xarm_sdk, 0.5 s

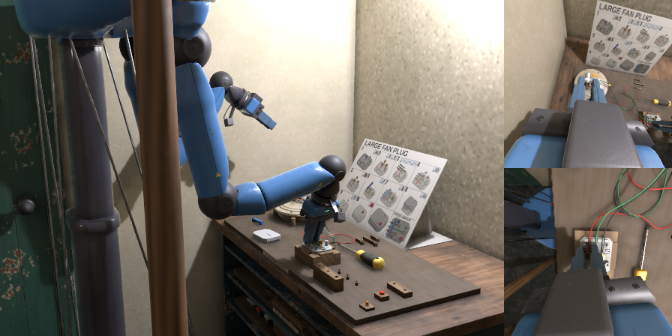R 447 -142 86, -7 34 -94, 98 19 0, 15. L 514 250 348, 76 0 -65, 0 -100 0, 15. Base. Camera -318 -1448 638, 40 89 -23, 91 -41 -2
right.set_servo_cartesian([447.4, -141.9, 86.0, -179.9, -20.3, 101.2])
right.set_gripper_position(133)
left.set_servo_cartesian([514.5, 249.8, 348.1, 179.9, -49.6, 0.0])
left.set_gripper_position(134)
base.move(0.0, 0.0, 0.0)

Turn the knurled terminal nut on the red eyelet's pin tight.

right.set_servo_cartesian([451.1, -143.0, 85.7, -180.2, -19.8, 52.9])
right.set_gripper_position(61)
left.set_servo_cartesian([513.4, 249.9, 348.7, 179.9, -49.6, 0.0])
base.move(-0.1, 0.0, 0.0)
